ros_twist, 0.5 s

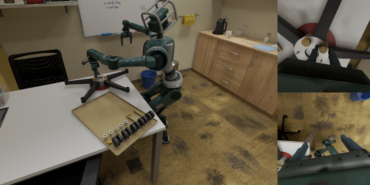R 368 -401 232, 1 0 -100, -70 -72 -1, 110. L 586 90 87, 0 0 -100, 38 -92 0, 33. Base. Camera 84 1297 733, 8 -83 -56, -100 -9 -1

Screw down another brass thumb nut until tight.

right_twist: {linear: {x: 0.000, y: 0.000, z: 0.000}, angular: {x: 0.00, y: 0.00, z: 0.00}}
right_gripper: {position: 0.110}
left_twist: {linear: {x: 0.000, y: -0.001, z: 0.001}, angular: {x: -0.01, y: -0.01, z: 2.23}}
left_gripper: {position: 0.033}
cmd_vel: {linear: {x: 0.000, y: 0.000}, angular: {z: 0.000}}
